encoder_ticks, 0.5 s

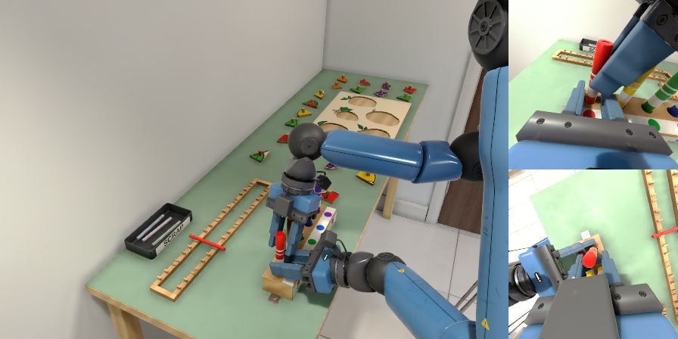R joints -47 24 76 17 -89 -55, 405 222 106, -8 33 -94, 97 23 -1, 32. L joints -30 -28 98 -84 -51 -78, 400 232 64, 87 40 -29, 41 -91 0, 32. Torso joints 707. Base. Camera -61 659 707, 66 -52 -54, -62 -78 -1
1518,2322,2917,2239,1030,1422,32,1709,1725,3165,1091,1463,1165,32,707,0,0,2048

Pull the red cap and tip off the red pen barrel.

1518,2320,2919,2238,1029,1422,0,1705,1724,3165,1092,1460,1167,0,707,0,0,2048
